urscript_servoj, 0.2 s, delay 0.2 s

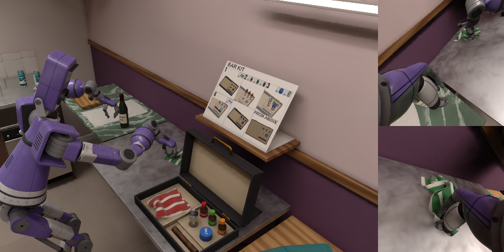R joints 86 16 -54 68 15 -92 77, 666 -148 15, 1 0 -100, 75 -67 0, 8, tips 15 33 124, 21 55 125, 4 58 125, -12 56 122. L joints 109 76 -76 116 80 -61 17, 498 270 150, 0 0 -100, -91 42 0, 25, tips 15 -27 124, 21 -66 125, 4 -67 125, -12 -67 122. Torso joints 411. Base. Camera -170 -1491 1077, 51 71 -48, 81 -59 0
servoj([1.5084, 0.2728, -0.9464, 1.1860, 0.2667, -1.6060, 1.3478]) # right
rq_move(232) # right
set_thumb([0.015, 0.033, 0.124]) # right
set_index([0.021, 0.055, 0.125]) # right
set_middle([0.004, 0.058, 0.125]) # right
set_ring([-0.012, 0.056, 0.122]) # right
servoj([1.9011, 1.3249, -1.3222, 2.0265, 1.3983, -1.0582, 0.3044]) # left
rq_move(190) # left
set_thumb([0.015, -0.027, 0.124]) # left
set_index([0.021, -0.066, 0.125]) # left
set_middle([0.004, -0.067, 0.125]) # left
set_ring([-0.012, -0.067, 0.122]) # left
set_torso([0.411])
set_base([0.000, 0.000, 0.0000])

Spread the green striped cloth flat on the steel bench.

servoj([1.5142, 0.2773, -0.9423, 1.1996, 0.2706, -1.6252, 1.3412]) # right
rq_move(255) # right
set_thumb([0.015, 0.039, 0.124]) # right
set_index([0.021, 0.047, 0.124]) # right
set_middle([0.004, 0.051, 0.125]) # right
set_ring([-0.012, 0.048, 0.122]) # right
rq_move(191) # left
set_middle([0.004, -0.066, 0.125]) # left
set_base([0.000, 0.000, 0.0001])
